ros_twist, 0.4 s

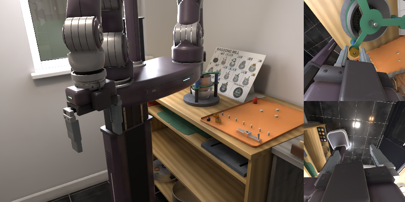R 272 -389 300, 0 0 -100, 0 -100 0, 94. L -109 479 194, 0 2 -100, 81 58 1, 38. Base. Camera 727 -634 572, -69 63 -36, 69 73 -5

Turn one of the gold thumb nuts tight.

right_twist: {linear: {x: 0.000, y: 0.000, z: 0.000}, angular: {x: 0.00, y: 0.00, z: 0.00}}
right_gripper: {position: 0.094}
left_twist: {linear: {x: 0.000, y: -0.006, z: -0.001}, angular: {x: 0.01, y: -0.02, z: 2.09}}
left_gripper: {position: 0.038}
cmd_vel: {linear: {x: 0.000, y: 0.000}, angular: {z: 0.000}}
